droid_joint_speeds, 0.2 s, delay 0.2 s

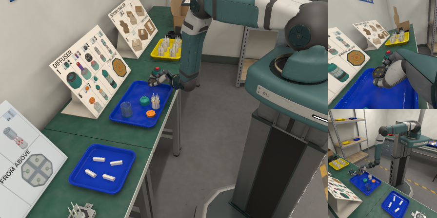R joints 98 87 86 -61 71, 13 -636 62, 48 -73 -49, -84 -55 1, 24, tips 15 19 124, 15 74 125, 7 44 68. Torso joints 833. Base. Camera 670 164 758, -51 -57 -65, -72 70 -5

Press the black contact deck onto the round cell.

[0.00, -0.01, -0.02, 0.03, 0.00, 0.91, 0.000, 0.000, 0.000, 0.000, 0.000, 0.000, 0.000, 0.000, -0.007, 0.000, 0.000, 0.000, 0.00]
